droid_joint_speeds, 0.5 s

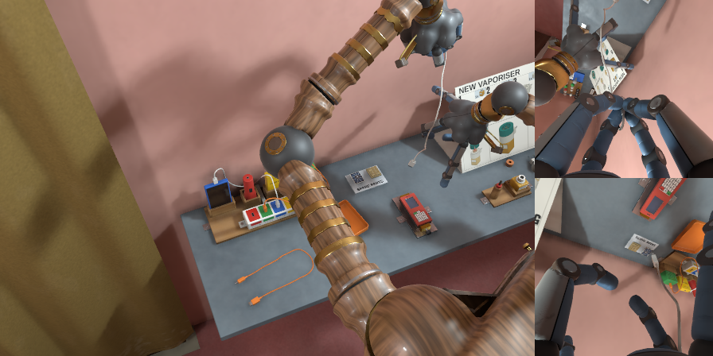R joints 87 59 -88 133 56 -84 -23, 602 -359 270, 48 15 -86, 37 86 36, 30, tips 0 -25 163, 142 0 161, 0 25 163, -146 0 158. L joints -2 91 -60 84 81 -90 -34, 641 -309 584, 15 -48 -87, 50 79 -35, 2, tips 0 10 178, 14 1 178, 0 -11 178, -12 1 179. Torso joints 507. Base. Camera -45 514 1425, 54 -27 -80, -51 -86 -6

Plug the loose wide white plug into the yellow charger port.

[0.40, -0.20, -0.50, -0.03, -0.31, 0.25, -0.24, 0.84, 0.000, 0.000, 0.000, 0.000, 0.000, 0.000, 0.000, 0.000, 0.000, 0.000, 0.000, 0.000, 0.00, 0.00, 0.00, -0.01, 0.00, 0.00, -0.01, 1.00, 0.000, 0.000, 0.000, 0.000, 0.000, 0.000, 0.000, 0.000, 0.000, 0.000, 0.000, 0.000, 0.001, 0.000, 0.000, 0.000]
